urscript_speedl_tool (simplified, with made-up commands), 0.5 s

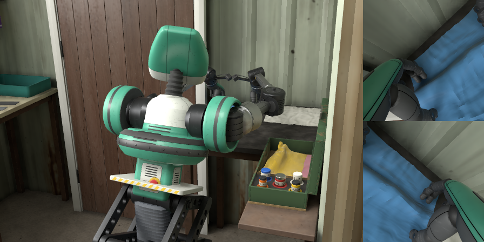R 342 691 2039, -1 100 -4, 31 4 95, 61, tips 15 9 124, 24 85 126, 6 85 125, -10 40 66, -21 39 60. L 166 690 2107, -2 100 -4, -45 -4 -89, 61, tips 15 -9 124, 23 -85 125, 6 -85 125, -10 -40 66, -21 -39 59. Base. Camera 1487, -1 34 94, 100 3 0

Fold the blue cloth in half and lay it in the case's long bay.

right: speedl(in_tool([0.002, -0.008, -0.001, 0.00, 0.00, 0.00]), a=5)
right: rq_move(91)
right: set_thumb([0.000, 0.000, 0.000])
right: set_index([0.000, 0.000, 0.000])
right: set_middle([0.000, 0.000, 0.000])
right: set_ring([0.000, 0.000, 0.000])
right: set_little([0.000, 0.000, 0.000])
left: speedl(in_tool([0.001, 0.008, 0.002, 0.00, 0.00, 0.00]), a=5)
left: rq_move(93)
left: set_thumb([0.000, 0.000, 0.000])
left: set_index([0.000, 0.000, 0.000])
left: set_middle([0.000, 0.000, 0.000])
left: set_ring([0.000, 0.000, 0.000])
left: set_little([0.000, 0.000, 0.000])
set_base([0.000, 0.000, 0.000])
